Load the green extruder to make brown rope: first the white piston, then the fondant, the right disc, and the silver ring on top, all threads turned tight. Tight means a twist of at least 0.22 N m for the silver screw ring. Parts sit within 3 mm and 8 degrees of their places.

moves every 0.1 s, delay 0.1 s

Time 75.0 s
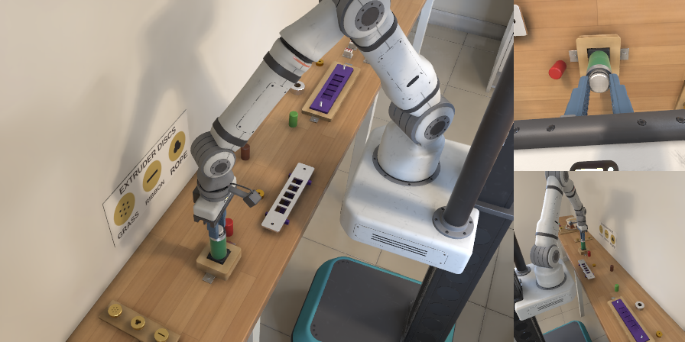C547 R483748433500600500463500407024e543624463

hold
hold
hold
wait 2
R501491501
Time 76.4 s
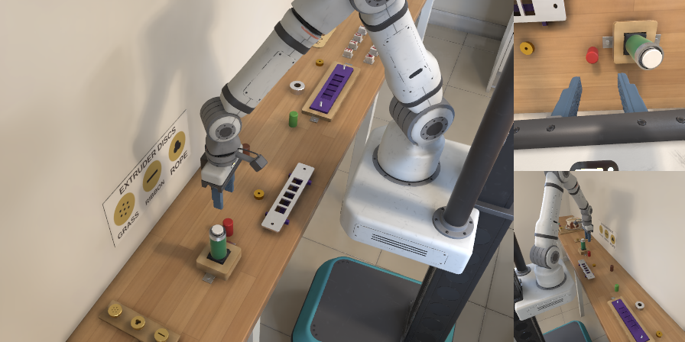C547 R486742451500600500463500407045e549618475

R509507554
R508507554
R508508554
R509508554
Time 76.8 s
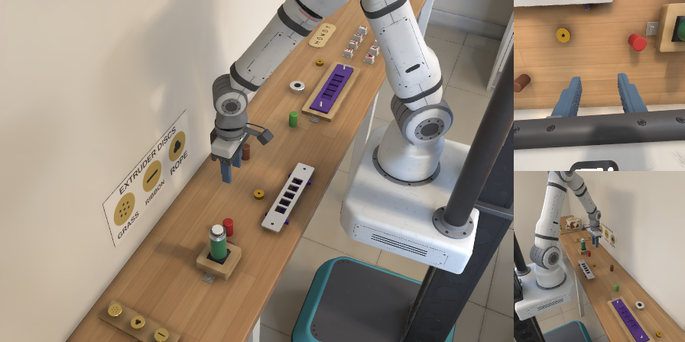C547 R490745476500600499463499407045e551616484

R509508554
R509508554
R509509553
R508511551
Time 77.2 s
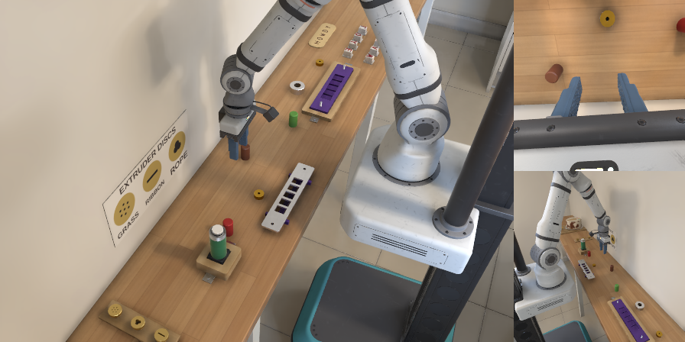C547 R493748498500600499463499407045e550616493

R507514547
R505515534
R503514520
R501509508
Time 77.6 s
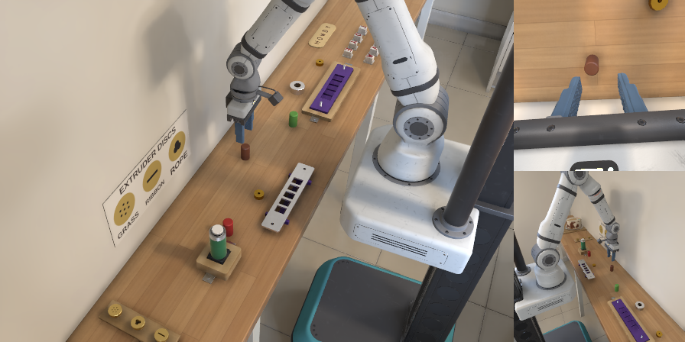C547 R496753516500600499463499407045e547619503

hold
R500500500
hold
hold
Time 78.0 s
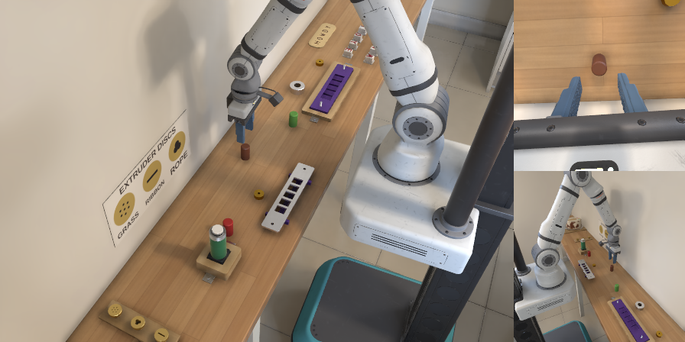C547 R496756519500600499463500407045e546620504

hold
R500507500500500500497
R501514500
R501522500
R500525500501500500497
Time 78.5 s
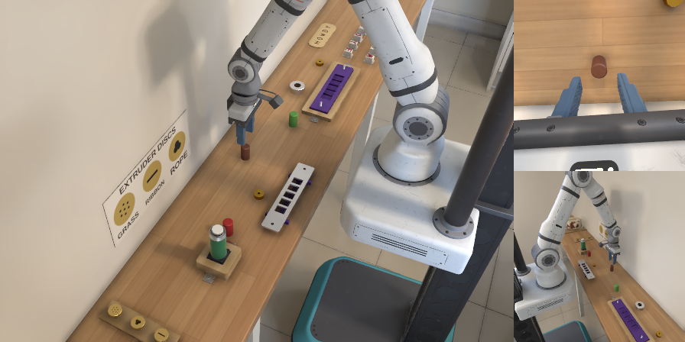C547 R496758519500600500463500407045e544621505

R501522500
R500515499500500501497
R500508500
R501506500500500500497
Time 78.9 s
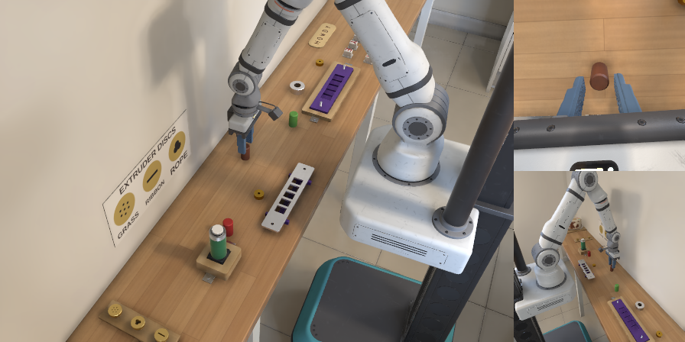C547 R496767519500600500463500407036e538626507

hold
R500501500
hold
R500500500500500500497
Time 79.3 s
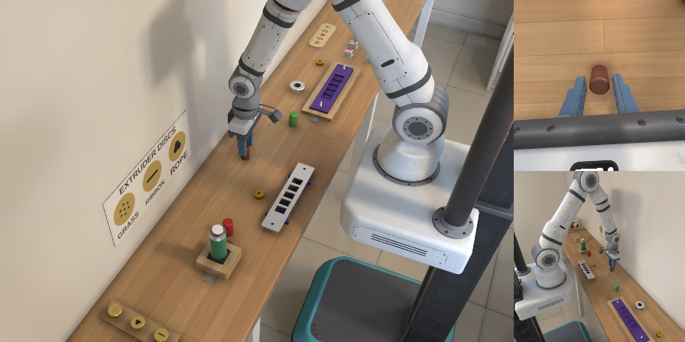C547 R496769519500600500463500407033e536627507

hold
R500500500500500500497
hold
R500499500500500500497
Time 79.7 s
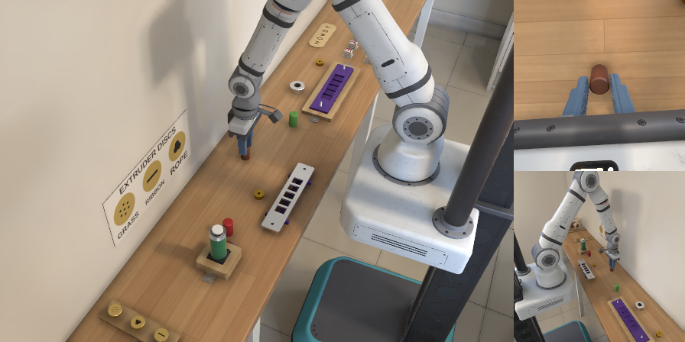C547 R496769519500600500463500407027e536627507

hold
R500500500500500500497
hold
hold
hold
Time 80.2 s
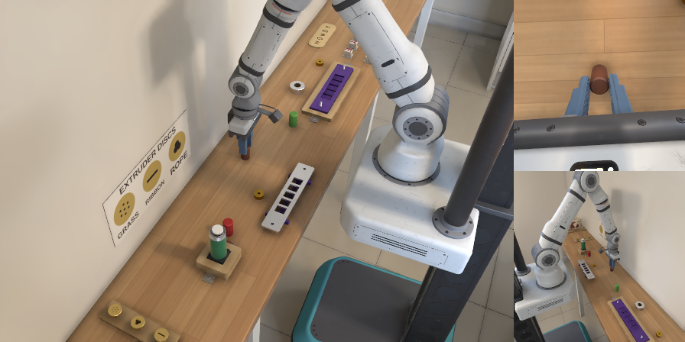C547 R496769519500600500463500407023e536627507

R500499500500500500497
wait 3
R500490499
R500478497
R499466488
